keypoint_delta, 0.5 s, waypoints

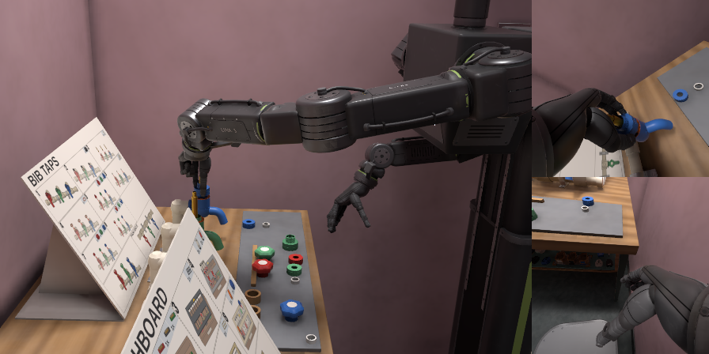R 231 595 1329, 8 84 -54, -88 31 36, 81, tips 13 -10 103, 18 89 104, 3 90 105, -11 90 102, -24 88 86. L -135 443 1181, 0 100 -3, 23 -3 -97, 32, tips 14 -17 104, 21 -61 105, 4 -61 105, -8 -36 47, -18 -35 43. Camera 570, 1 33 94, 100 -3 0

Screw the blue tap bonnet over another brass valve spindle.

R500500499500500501500500501 L500500499546502546459500467t500503500i500498500m500499500r500500501l500500502
